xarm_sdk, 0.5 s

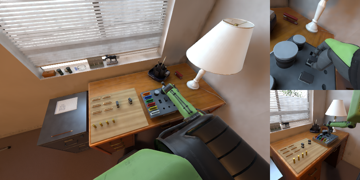R 398 -564 85, 12 -4 -99, -19 -98 2, 15, tips 14 32 124, 23 62 125, 6 62 125, -11 43 56. Base. Head -28 52. Camera 117 -36 812, 54 -29 -79, -47 -88 0
arm.set_servo_cartesian([398.1, -563.5, 84.6, 178.8, -7.3, -10.9])
arm.set_gripper_position(135)
arm.move_thumb(14.2, 31.7, 124.0)
arm.move_index(23.0, 62.0, 125.2)
arm.move_middle(6.2, 62.1, 125.5)
arm.move_ring(-10.8, 43.4, 55.5)
base.move(0.0, 0.0, 0.0)
head.move(-27.9, 51.9)

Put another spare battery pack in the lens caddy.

arm.set_servo_cartesian([398.2, -564.0, 73.8, 179.3, -7.4, -10.9])
arm.set_gripper_position(5)
arm.move_thumb(14.9, 44.7, 120.0)
arm.move_index(22.1, 55.1, 123.1)
arm.move_middle(6.4, 55.7, 122.3)
arm.move_ring(-10.3, 43.0, 55.9)
base.move(0.1, 0.0, 0.0)
head.move(-27.8, 52.0)
